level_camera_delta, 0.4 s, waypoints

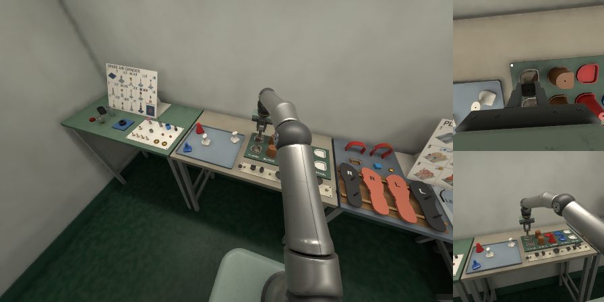R 198 617 714, 5 99 13, 94 -1 -33, 25. Base. Camera 706, 0 75 66, 100 0 0

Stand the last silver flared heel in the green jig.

R500509500500500500475 B500500500
